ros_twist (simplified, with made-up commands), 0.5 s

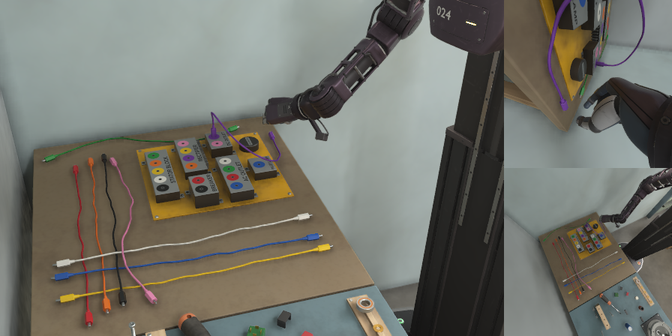R 181 -475 51, -32 -72 -62, 91 -41 1, 9, tips 13 24 104, 13 55 105, 6 37 62, -8 34 55, -18 33 50. Base. Camera 953 707 829, -43 -72 -55, -86 52 -1

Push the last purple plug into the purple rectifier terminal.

twist: {linear: {x: 0.006, y: -0.010, z: -0.074}, angular: {x: 0.01, y: 0.01, z: 0.14}}
gripper: {position: 0.000}
thumb: {thumb_x: 0.000, thumb_y: 0.010, thumb_z: -0.001}
index: {index_x: 0.001, index_y: -0.008, index_z: -0.001}
middle: {middle_x: 0.000, middle_y: 0.000, middle_z: 0.002}
ring: {ring_x: 0.000, ring_y: 0.000, ring_z: 0.001}
little: {little_x: -0.001, little_y: 0.000, little_z: 0.003}
cmd_vel: {linear: {x: 0.000, y: 0.000}, angular: {z: 0.000}}
